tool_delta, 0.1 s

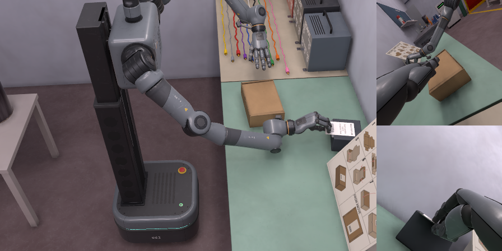R 467 1300 1293, 84 54 -1, 54 -84 1, 2, tips 17 35 124, 24 53 125, 6 54 125, -13 50 121. L 233 1261 1712, 0 99 -15, -8 15 99, 28, tips 58 -103 74, 33 -143 97, 6 -152 102, -22 -144 97. Base. Camera 2181, -5 69 72, 100 7 0

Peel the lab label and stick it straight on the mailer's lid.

R500499501500500500498t501506498i499496499m500498499r500500499 L500500500500500500501t500500500i500501500m500500500r500500500 B500500500
